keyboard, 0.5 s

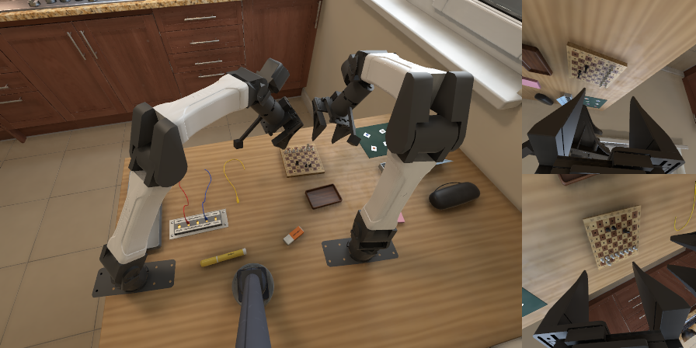R 202 531 500, -38 92 9, -92 -36 -18, 75. L 56 532 505, 54 82 20, -34 -1 94, 75. Camera 634, 0 82 57, 100 0 0

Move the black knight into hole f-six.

esc
